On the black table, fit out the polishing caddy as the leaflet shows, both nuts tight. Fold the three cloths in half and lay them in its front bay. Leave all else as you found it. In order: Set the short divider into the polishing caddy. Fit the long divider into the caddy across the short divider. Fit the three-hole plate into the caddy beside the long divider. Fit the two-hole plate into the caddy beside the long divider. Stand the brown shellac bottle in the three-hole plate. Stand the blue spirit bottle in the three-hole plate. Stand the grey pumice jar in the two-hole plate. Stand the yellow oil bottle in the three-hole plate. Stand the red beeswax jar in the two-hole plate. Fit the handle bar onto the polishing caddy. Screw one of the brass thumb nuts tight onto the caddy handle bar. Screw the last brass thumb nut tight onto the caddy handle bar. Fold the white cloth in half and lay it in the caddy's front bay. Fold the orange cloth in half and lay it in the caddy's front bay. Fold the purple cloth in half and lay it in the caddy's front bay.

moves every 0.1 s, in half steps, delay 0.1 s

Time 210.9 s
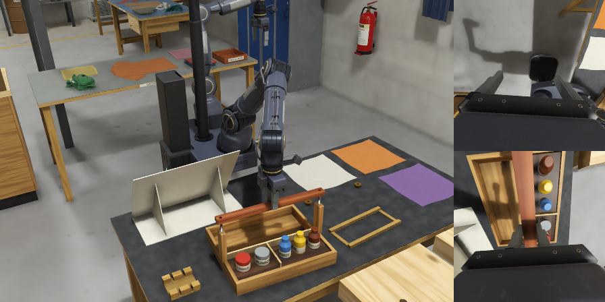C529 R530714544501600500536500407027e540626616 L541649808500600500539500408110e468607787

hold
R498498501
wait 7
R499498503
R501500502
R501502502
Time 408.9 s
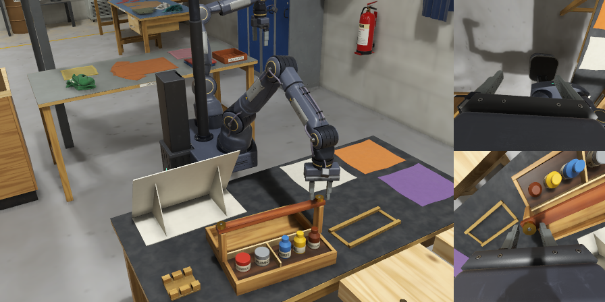C529 R573719559499600500400499502045e546624623 L541649808500600500539500408110e468607787

hold
hold
R496498500500482500500
R496498500500434500500
R497498502500412500500
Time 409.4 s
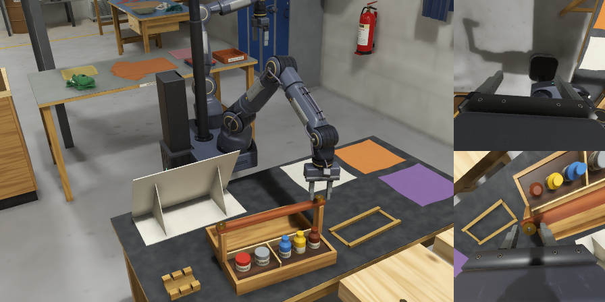C529 R572719559499600500402499481045e545624622 L542649808500600500539500408110e468607787

R498498501500444500500
R498498501500482500500
hold
hold
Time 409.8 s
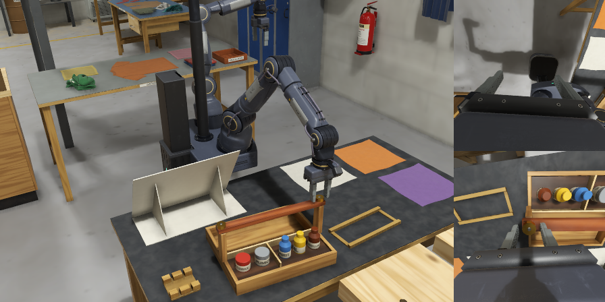C529 R573719559499600500409499458045e544624622 L541649808500600500539500408110e468607787

hold
R498498501500500500492
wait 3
R496498500500500500492
hold
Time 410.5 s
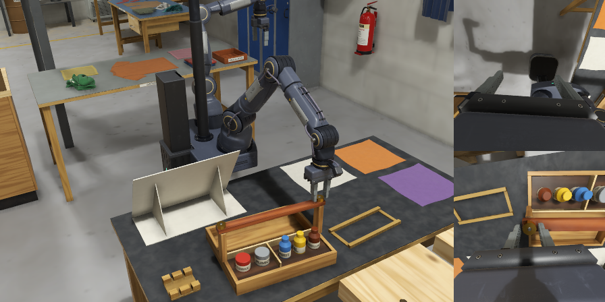C529 R573719559499600500409499458031e544624622 L541649808500600500539500408110e468607787

R497498502499500498492
hold
hold
hold
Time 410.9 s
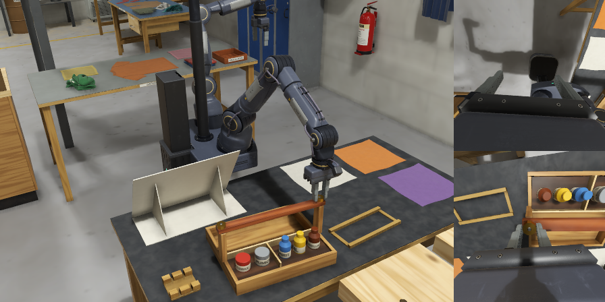C529 R573719559499600499409499458028e544623622 L542649808500600500539500408110e468607787

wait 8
R498498501502504499500
R498498501502512499500
R497498499500518500500
R497498499500522500500
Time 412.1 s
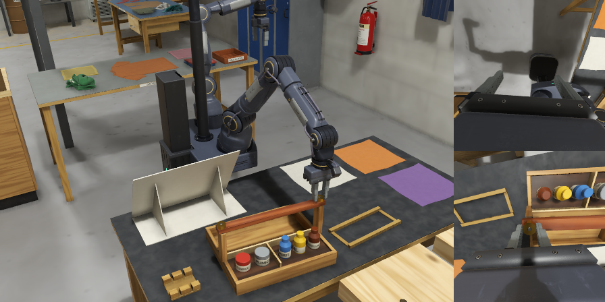C529 R573719559499600500407500464028e544624622 L541649808500600500539500408110e468607787

R497498499500522500500
R498498501500522500500
R497498502500522500500
R497498502500524500500
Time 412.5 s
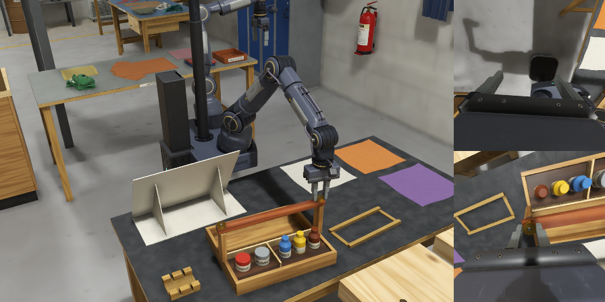C529 R573719559499600500402499479028e545624622 L541649808500600500539500408110e468607787

R498498501500520500500
R497498499500516500500
R497498499500512500500
R498498501498510501500
